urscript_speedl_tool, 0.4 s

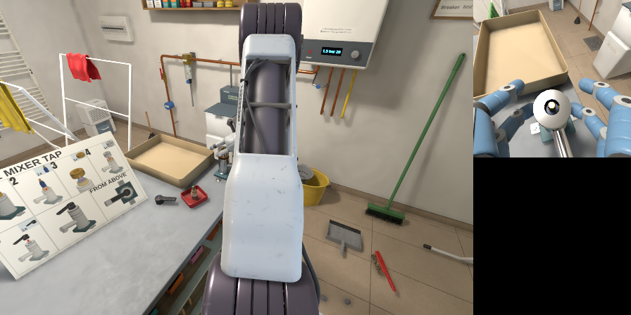R -64 503 803, -57 63 53, 70 4 71, 71, tips 19 -43 146, 18 43 147, -18 30 145, -18 -30 146. Camera 643, 0 57 82, 100 0 0

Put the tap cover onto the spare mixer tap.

speedl(in_tool([-0.018, 0.000, 0.013, 0.00, 0.00, 0.00]), a=5)
rq_move(112)
set_thumb([0.000, 0.000, 0.000])
set_index([0.000, 0.000, 0.000])
set_middle([0.000, 0.000, 0.000])
set_ring([0.000, 0.000, 0.000])
